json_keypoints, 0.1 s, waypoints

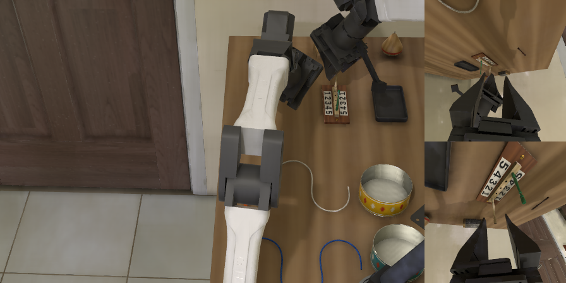R 432 -364 69, 51 -2 -86, 5 100 0, 40. L 405 -177 120, 18 -64 -75, 98 12 13, 40. Camera -313 611 1098, 54 -44 -72, -66 -75 -4
{"right": {"points": [371.2, -360.8, 172.4, 430.9, -393.5, 69.1, 433.9, -333.7, 69.3]}, "left": {"points": [383.6, -100.3, 209.4, 434.1, -173.7, 123.6, 375.4, -181.0, 116.0]}}

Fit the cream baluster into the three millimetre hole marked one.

{"right": {"points": [357.7, -358.5, 216.9, 416.3, -390.6, 112.9, 419.6, -330.9, 113.4]}, "left": {"points": [384.3, -99.5, 208.7, 434.3, -173.5, 123.2, 375.5, -180.8, 115.9]}}
